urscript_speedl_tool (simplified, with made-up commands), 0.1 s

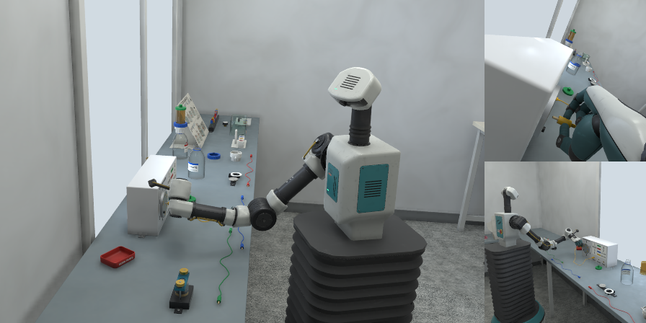R -234 786 1763, -24 90 35, 8 -34 93, 1, tips 17 35 106, 19 56 108, 7 45 62, -10 44 55, -22 42 50. Base. Camera 896, 2 32 95, 100 -5 0

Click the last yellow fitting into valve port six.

speedl(in_tool([0.000, 0.000, 0.000, 0.00, 0.00, 0.00]), a=5)
rq_move(255)
set_thumb([0.000, 0.000, 0.000])
set_index([0.000, 0.000, 0.000])
set_middle([0.000, 0.000, 0.000])
set_ring([0.000, 0.000, 0.000])
set_little([0.000, 0.000, 0.000])
set_base([0.000, 0.000, 0.00])
